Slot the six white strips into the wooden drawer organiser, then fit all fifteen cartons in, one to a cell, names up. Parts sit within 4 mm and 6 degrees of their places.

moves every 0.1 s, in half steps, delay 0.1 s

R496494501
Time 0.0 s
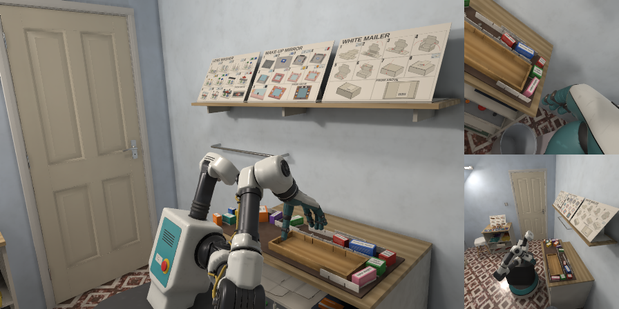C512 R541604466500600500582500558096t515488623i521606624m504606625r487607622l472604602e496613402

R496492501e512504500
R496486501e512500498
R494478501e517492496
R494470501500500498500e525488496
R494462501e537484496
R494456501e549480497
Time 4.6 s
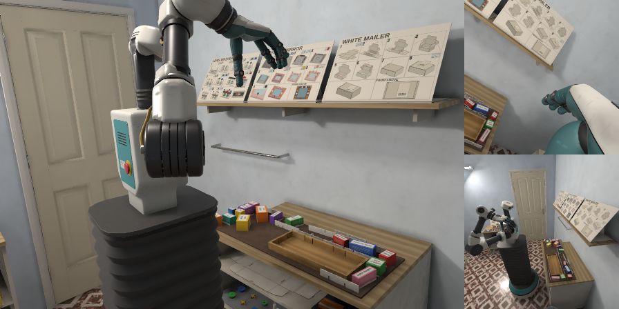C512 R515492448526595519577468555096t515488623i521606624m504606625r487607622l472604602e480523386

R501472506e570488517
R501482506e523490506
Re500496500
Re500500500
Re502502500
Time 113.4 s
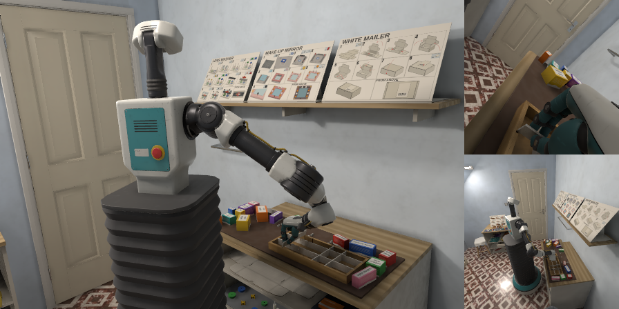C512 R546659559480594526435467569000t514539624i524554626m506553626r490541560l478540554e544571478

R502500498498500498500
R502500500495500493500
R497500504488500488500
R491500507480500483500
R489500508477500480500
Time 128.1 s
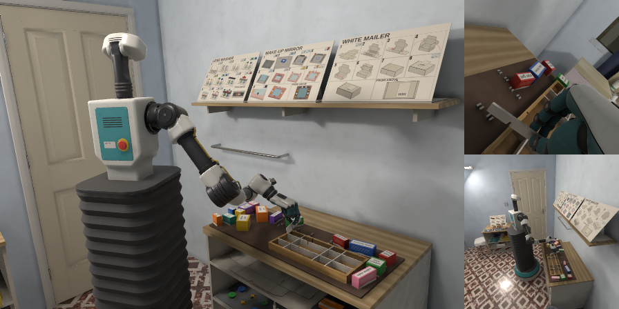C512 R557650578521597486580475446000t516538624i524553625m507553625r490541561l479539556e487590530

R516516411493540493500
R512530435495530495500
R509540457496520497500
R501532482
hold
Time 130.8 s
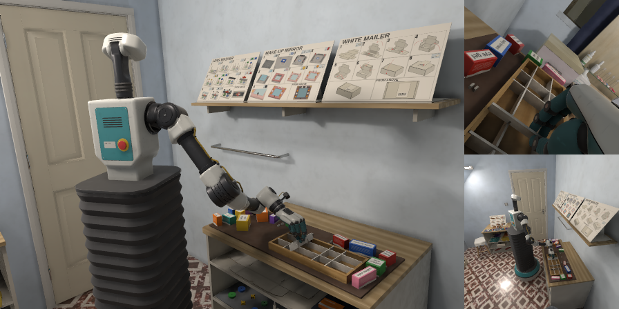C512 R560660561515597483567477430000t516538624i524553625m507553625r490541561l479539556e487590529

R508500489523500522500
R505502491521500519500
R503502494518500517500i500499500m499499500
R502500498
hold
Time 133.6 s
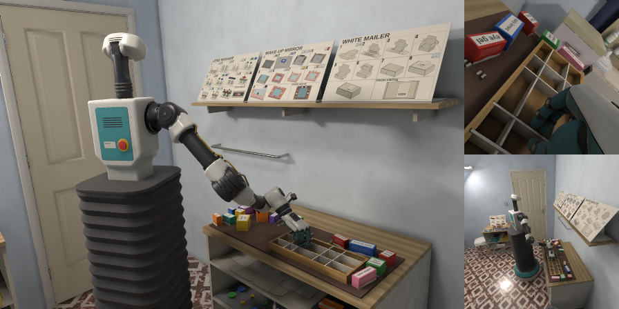C512 R561663560506600494569492428011t516534624i524561626m506560625r490540566l479539559e494581523

R498460554502470502500t499494500i500506500m500506500
R499478571502462502500t499482500i500516500m500518500
R503488575500460502500t500471500i499522501m500524501
R503494575502458502500t500467500i500533500m500528501
R501498573502458502500t500476500m500524500
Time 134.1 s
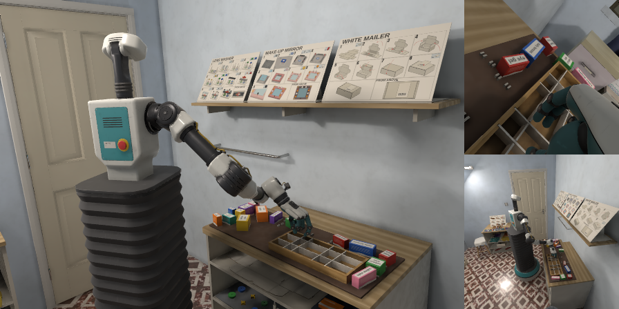C512 R562656575506600497587494451063t515507625i524585627m506585626r490540566l479539559e494582525

R501498571502458502500
R501498571502460502500i500504499
R503496573500458502500
R503496573500458502500
R503496573500458502500
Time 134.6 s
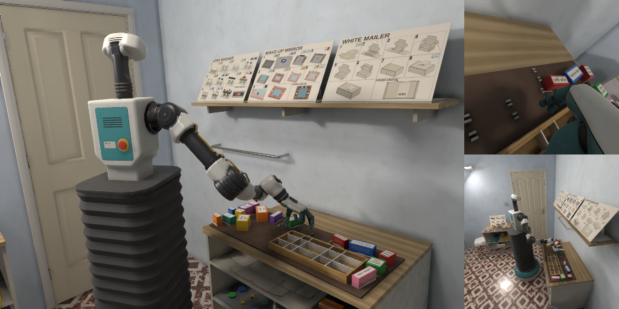C512 R563656590504600499598496480091t515494625i524600626m506600626r490540566l479539559e492587531

R501496573502458502500
R501498573502460502500
R501498571502460502500
R503496571500460502500
R501496573500458502500
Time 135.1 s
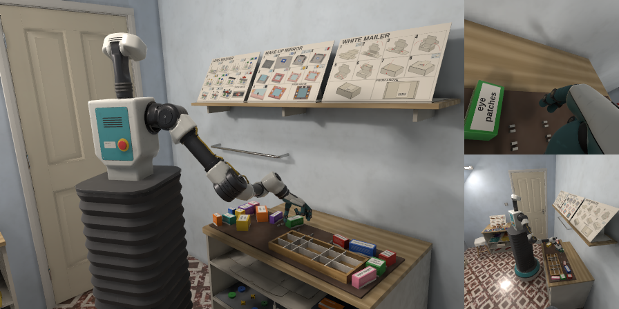C512 R564656607502600500599498514091t515494625i524600626m506600625r490540566l479539559e491591540

R501498571500460502500
R500500565500462502500
R502506555500468502500
R502510541500476500500
R498510524500488500500
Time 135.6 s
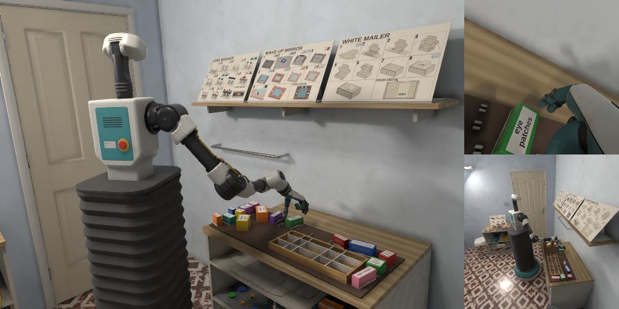C512 R565658623500600500590500544091t515494625i524600625m506600625r490540566l479539559e491593552

hold
R498496502
hold
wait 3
R498496498
hold
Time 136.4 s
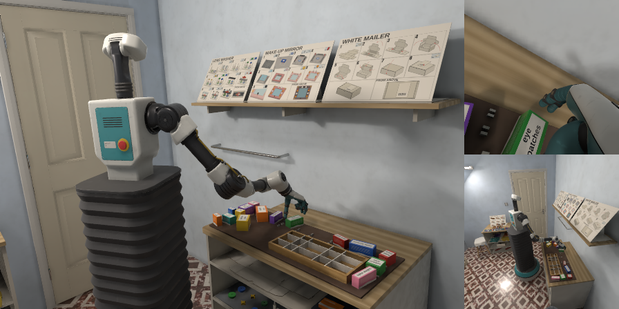C512 R565658624500600500589500545091t515494625i524600625m506600625r490540566l479539559e491593553

hold
hold
R498508502500498500500
R496520501
R496528501
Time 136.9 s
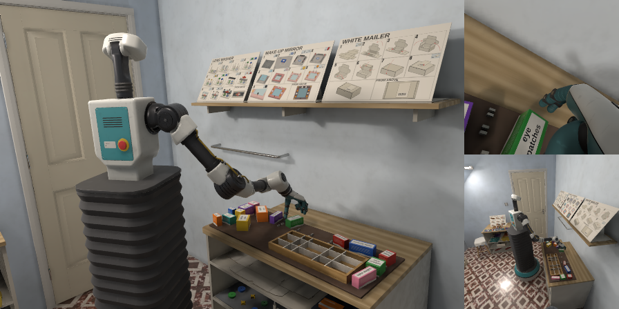C512 R565661624500600500589500546091t515494625i524600625m506600625r490540566l479539559e490594554

R496524499t500503500i500495500m500496500
R498516500
Rt500503500i500496500m500495500
Rt500503500i500496500m500495500
Rt500503500i500496500m500495500
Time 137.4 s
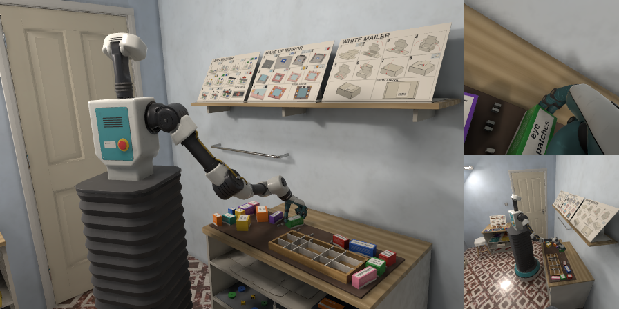C512 R565664624500600500589500546081t515498625i524594626m506594625r490540566l479539559e489595556

Ri500496500m500495500
Rt500502500i500496500m500495500
Rt500498500i500496500m500495500
R498494500t500499500i500501500m501500500
R498474500t500505501i500499500m500499500r500500499l500500499
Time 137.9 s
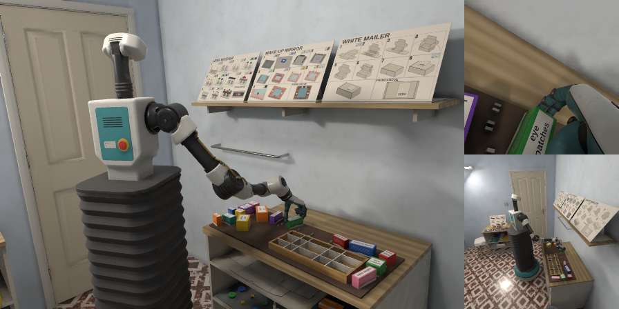C512 R565664624500600500589500546077t515497625i524589625m506589626r490540566l479539559e489595556

R498450500t501510501i500498500r500500497l500500497
R498426500t500508500m500497499l501500497
R498420500t500506500m500496499r500500497
R498426500i499496500m500495499r500500497l501501498
R498442500t500506501i499495500m500494500l500500498
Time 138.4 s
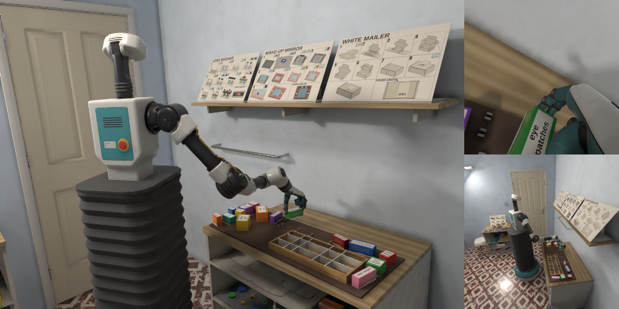C512 R565650624500600500589500546074t515500625i524590625m506590625r491540562l479540556e494590549

R496464499t500507500r500500497l500500498
Ri500496500r500500497l500500498
hold
hold
Rt499508501m500496500r499501499l500501499
B500499500
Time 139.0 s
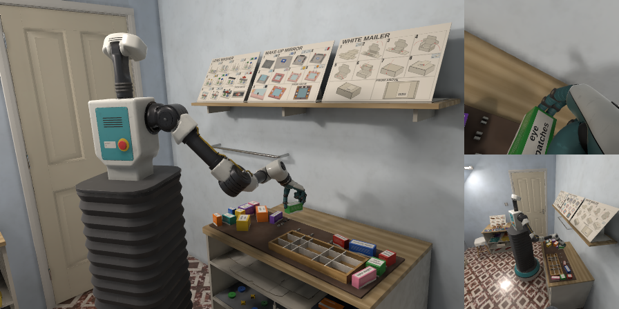C512 R565646624500600500589500546074t515499624i524588625m506588625r490540558l479540553e496588547

B498496499
Rr500501499l500501499 B495491497
B493485495
B490480494
B488476493
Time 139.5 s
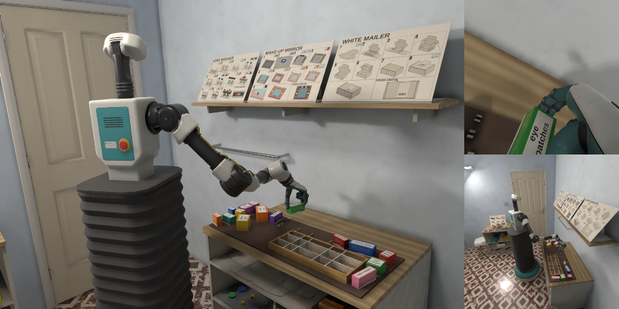C512 R569646619500600500589500545074t514499624i524588625m506589625r490542557l478542552e500588541

B486472492
B485468491
B483466490
Rt501508501r500501500 B481464489
R498496500 B481462488
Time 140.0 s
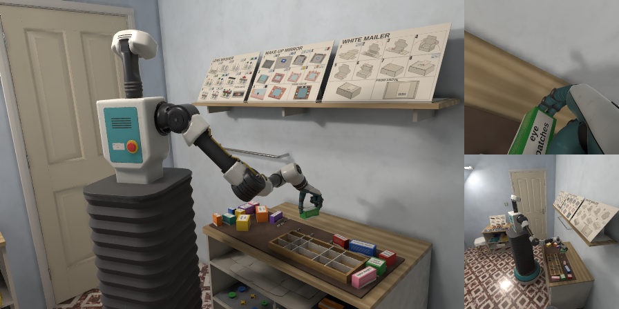C512 R583646601500600500591500543074t514499624i524588625m506589625r490542557l478542552e512588525

B480460488
B480461488
B480461488
B481462488
B482463489
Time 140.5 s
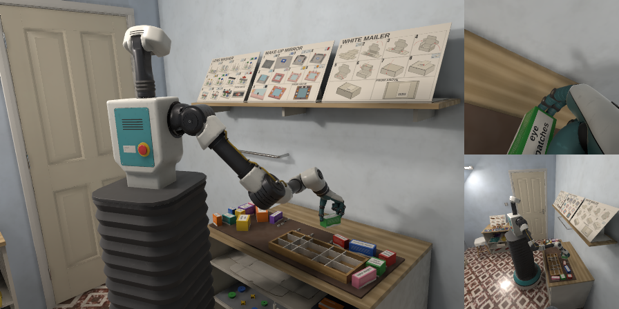C512 R602646575500600500592500538074t515499624i524588625m506589625r490543557l478542552e526588504

B483466490
B485469491
B486472492
B488477493
B490481494
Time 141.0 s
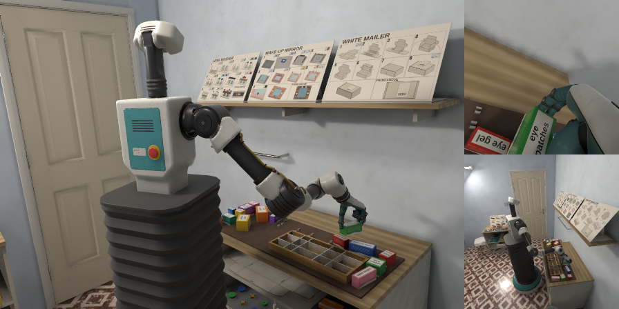C512 R614646556500600500594500535074t515499624i524588625m506589625r490543557l478542552e536588488

B493486495
B496491497
hold
hold
hold
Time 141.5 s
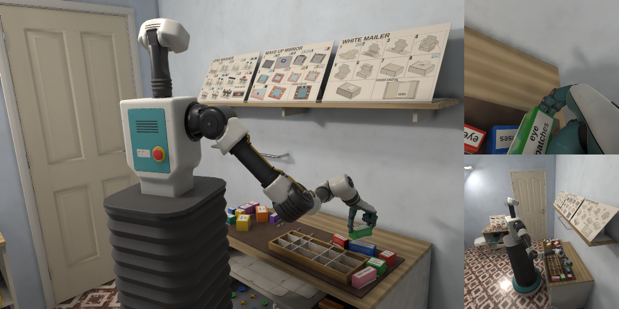C512 R617646551500600500594500534074t515499624i524588625m506589625r490543557l478542552e539588484

hold
hold
hold
hold
hold
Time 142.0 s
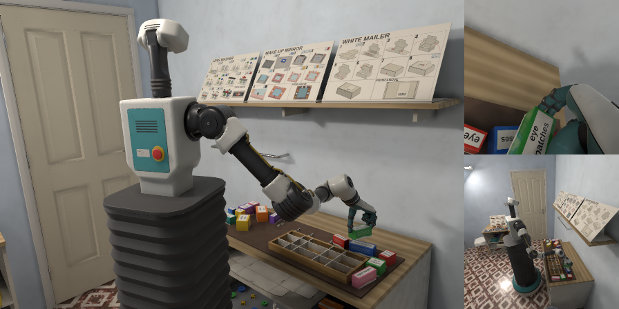C512 R617646551500600500594500534074t515499624i524588625m506589625r490543557l478542552e539588484

hold
R487496490500510500500
R479498479498520498500
R469498467498532498500
R463498462498536498500
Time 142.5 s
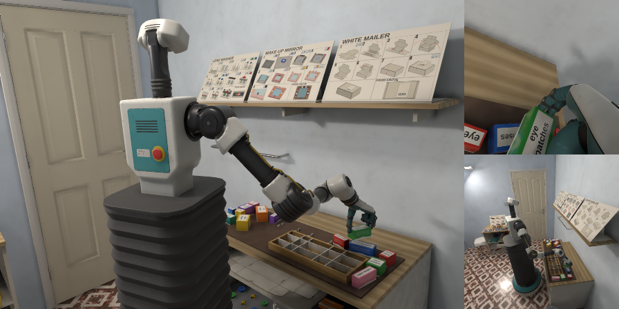C512 R615646549501600500596500527074t515499624i524588625m506589625r490543557l478542552e537589481

R460500459498540498500
R460502459496542497500
R460502459496542499500
R462502460496540499500
R462502458496540499500
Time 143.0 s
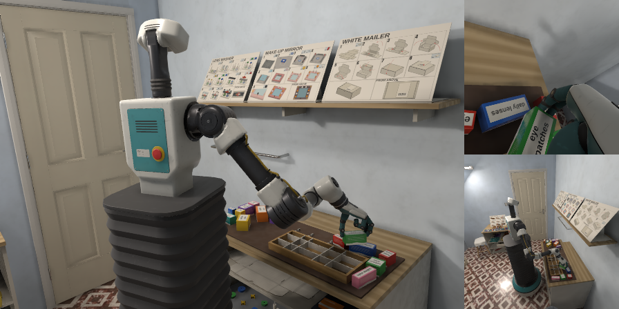C512 R605647538502600497600498491074t515499624i524588625m506589625r490543557l478542552e532591476

R460502459496542499500
R460502459496542499500
R460500459496542499500
R462500460496540499500
R462500460496540501500
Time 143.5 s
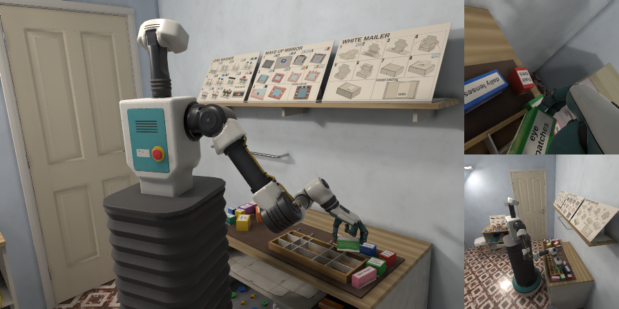C512 R597647529501600495592497461074t515499624i524588625m506589625r490543557l478542552e528593474

R462500460496540501500
R462500460498542502500
R463504462498540502500
R465512464496536501500t499508501
R472524471496528501500
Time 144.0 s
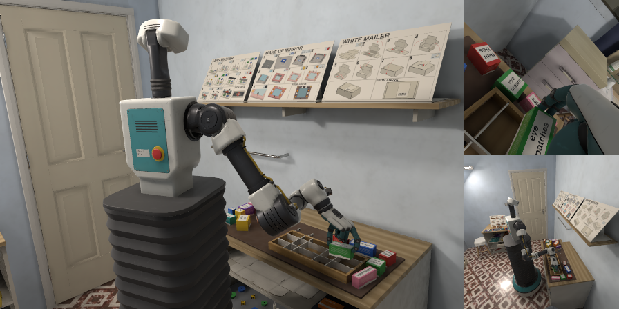C512 R588648519498600493575496433074t515499624i524588625m506589625r490543557l478542552e525594472

R479534481498520502500
R489526490500512500500
hold
hold
hold
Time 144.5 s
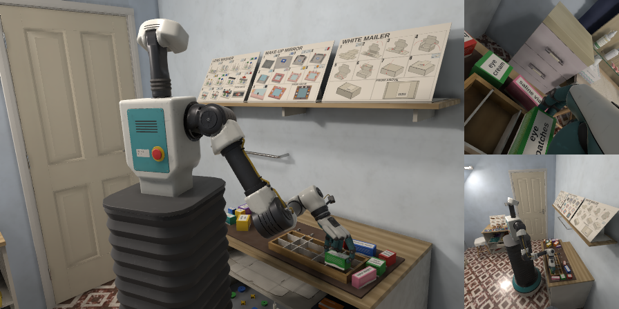C512 R585654516497600492566496425074t514499624i524588625m506589625r490543557l478542552e522596473

hold
hold
R500496502
hold
Rt501508500m500496499
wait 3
R500498502
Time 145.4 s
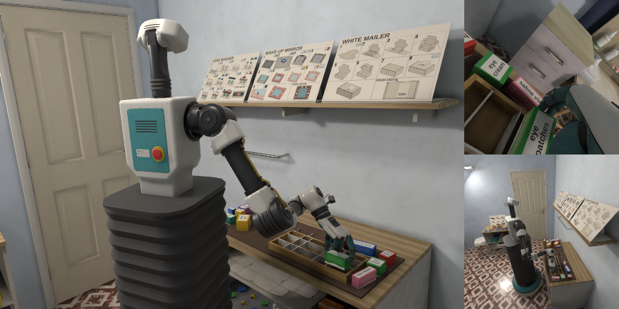C512 R585654516497600492566496425074t515499624i524588625m506589625r490543557l478542552e523596474

R500500500503500494500
R500502498506500489500
R499504496506500489500
R498506500
R499504504
R499504506
